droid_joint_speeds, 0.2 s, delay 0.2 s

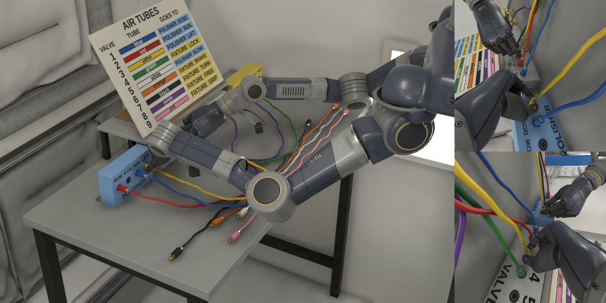R joints 2 57 -53 53 52 -36 -75, 703 73 54, 77 0 -64, 0 100 0, 1, tips 15 35 124, 16 58 125, 6 45 64, -10 41 57, -22 41 52. L joints 37 63 -59 52 87 -56 -102, 706 238 56, 62 7 -78, -10 99 0, 1, tips 16 -35 124, 16 -57 125, 7 -45 63, -10 -44 55, -22 -42 50. Torso joints 594. Base. Camera -170 1330 933, 44 -74 -52, -87 -50 -1

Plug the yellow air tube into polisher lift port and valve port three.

[-0.09, 0.12, 0.07, -0.28, 0.26, 0.03, -0.27, 1.00, 0.000, 0.000, 0.000, 0.000, 0.000, 0.000, 0.000, 0.000, 0.000, 0.000, 0.000, 0.000, 0.000, 0.000, 0.000, -0.02, 0.01, 0.01, -0.04, 0.01, 0.00, -0.02, 1.00, 0.000, 0.000, 0.000, 0.000, 0.000, 0.000, 0.000, 0.000, 0.000, 0.000, 0.000, 0.000, 0.000, 0.000, 0.000, 0.000, 0.000, 0.000, 0.00]
